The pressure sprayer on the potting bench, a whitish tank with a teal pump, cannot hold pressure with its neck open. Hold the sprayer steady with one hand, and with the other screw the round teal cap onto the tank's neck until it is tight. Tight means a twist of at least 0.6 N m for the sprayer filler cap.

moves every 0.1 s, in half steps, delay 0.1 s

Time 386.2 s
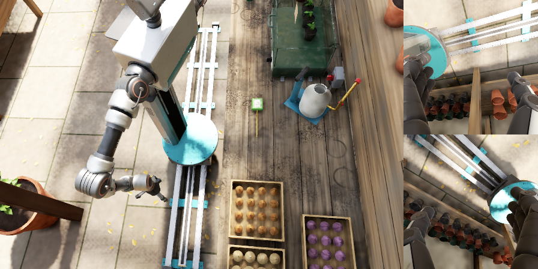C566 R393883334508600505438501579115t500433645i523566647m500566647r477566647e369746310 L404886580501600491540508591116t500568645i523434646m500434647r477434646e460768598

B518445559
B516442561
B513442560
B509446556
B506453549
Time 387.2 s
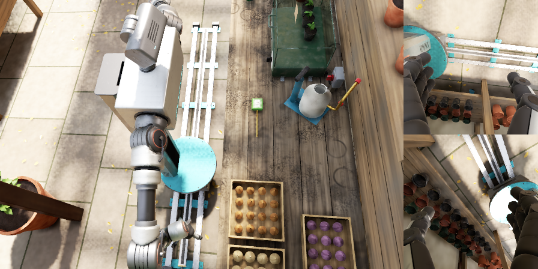C566 R434884284505599509415500553115t500433645i523566647m500566647r477566647e419746255 L360885519504600494506506600116t500568645i523434646m500434647r477434646e406768557

hold
hold
hold
hold
hold
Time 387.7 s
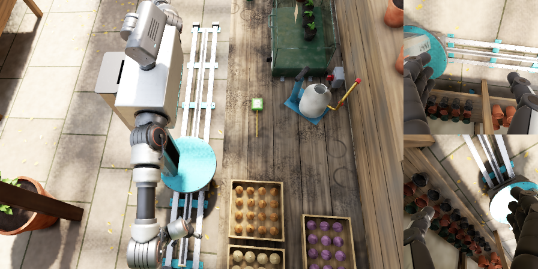C566 R434884285505599509415500553115t500433645i523566647m500566647r477566647e419746255 L361886520504600493506506600116t500568645i523434646m500434647r477434646e406768557

hold
R500500500
hold
R500502500 L499502498
R500506500e500506500 L500508500e500508500
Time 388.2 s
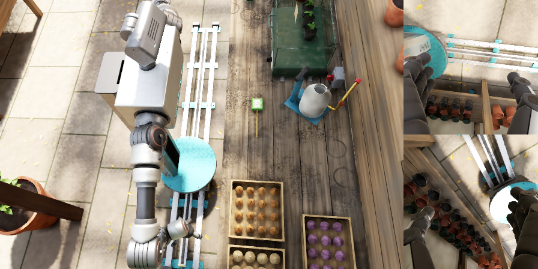C566 R434884285506599508415500553115t500433645i523566647m500566647r477566647e419746255 L361886520504600493506507600116t500568645i523434646m500434647r477434646e406769557

R500514500e500514500 L501514502e501514502
R500520500e500520500 L501520502e501520502
R500526500e500526500 L500526500e500526500
R500532500e498532501 L499532498e500532500
R500538500e500538500 L499538498e500538500
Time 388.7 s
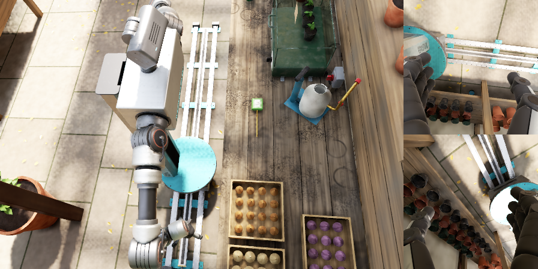C566 R434888285506599508415500553115t500433645i523566647m500566647r477566647e419751255 L361890520504600493506507600116t500568645i523434646m500434647r477434646e406773557

R500544500e500544500 L500544500e500542500
R500550500e503548501 L501548502e499546498
R498552501e503550501 L500550500e499548496
R500546500e503546501 L500548500e499546498
R500544500e500544500 L500544500e500544500
